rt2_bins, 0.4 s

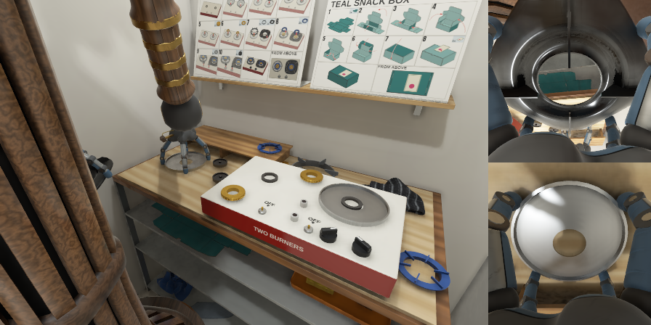R 628 -64 828, 0 0 -100, 95 31 0, 192, tips 0 -107 179, 106 0 178, 0 105 178, -106 0 178. L 219 166 944, 14 -10 -98, -17 98 -13, 195, tips 0 126 167, 127 0 167, 0 -127 167, -127 0 167. Base. Camera -374 -473 1362, 88 11 -47, 12 -99 -1

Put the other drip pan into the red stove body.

0 128 128 128 128 128 128 27 128 138 131 105 128 131 128 106 131 149 129 131 128 128 128 128 128 128 0 128 128 128 128 128 128 128 128 128 128 128 128 128 128 128
